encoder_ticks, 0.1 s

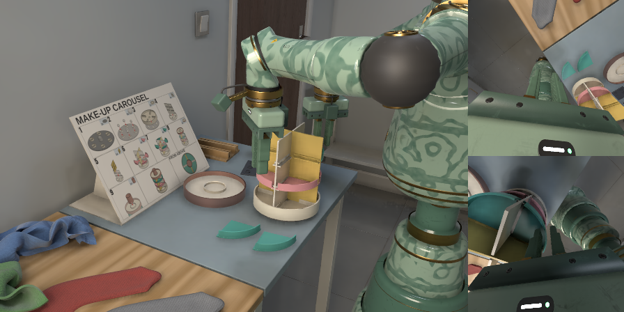R joints 60 19 -82 115 104 -124 6, 315 -28 973, -1 0 -100, -78 -63 1, 18. L joints 106 86 -110 126 118 -100 -70, 329 390 1068, 0 -1 -100, 63 -77 0, 21. Torso joints 431. Base. Camera 33 1161 1440, 38 -84 -40, -90 -43 3
2733,2261,1114,3357,3227,636,2118,18,3250,3026,797,3477,3385,908,1250,21,431,0,0,2048

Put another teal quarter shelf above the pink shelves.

2758,2298,1108,3434,3272,618,2174,18,3184,2970,764,3489,3280,1013,1299,21,431,0,0,2048
